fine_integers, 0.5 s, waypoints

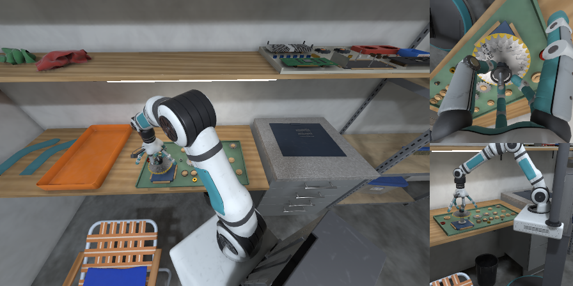R 598 96 151, 0 0 -100, 80 -60 0, 39, tips 0 -27 146, 102 -33 138, 16 22 147, -17 23 147, -101 -33 138. Base. Camera 8 139 781, 57 -42 -71, -59 -81 0
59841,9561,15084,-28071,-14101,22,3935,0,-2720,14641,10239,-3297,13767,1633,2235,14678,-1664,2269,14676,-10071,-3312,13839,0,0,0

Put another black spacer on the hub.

59797,9554,14142,-28060,-14104,85,2392,0,-2383,14515,10252,-3290,13758,1464,2016,14579,-1554,1969,14561,-10085,-3328,13828,8,0,-4
